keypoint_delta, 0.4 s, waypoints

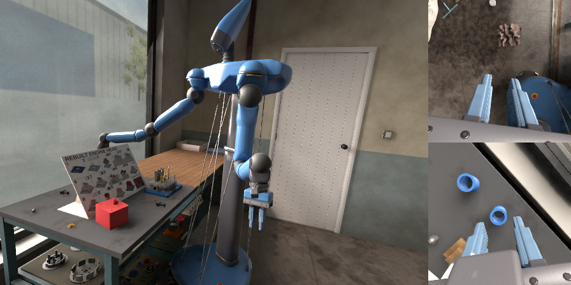R -747 471 1286, -20 97 -16, -63 0 78, 39. L 186 403 668, 2 98 -18, -84 11 53, 24. Base. Camera 527, 1 17 99, 100 -8 0

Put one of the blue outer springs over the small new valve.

R498526499501499498501500498 L500500500 B500500500
